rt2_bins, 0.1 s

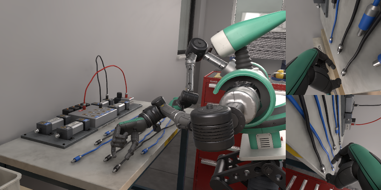R 384 -128 42, -14 -76 -63, 98 -18 0, 16, tips 15 25 124, 15 68 125, 7 44 74, -10 40 66, -21 39 59. L 430 418 42, -15 76 -63, -98 -19 1, 15, tips 16 -26 124, 15 -67 125, 6 -44 74, -9 -41 66, -21 -39 60. Base. Camera 76 1103 413, 38 -90 -21, -92 -40 5

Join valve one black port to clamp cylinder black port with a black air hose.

0 128 128 127 128 128 128 213 128 128 128 128 128 128 128 128 128 128 128 128 128 128 128 128 128 127 129 128 128 215 128 128 128 128 128 128 128 128 128 128 128 128 128 128 128 128 128 128
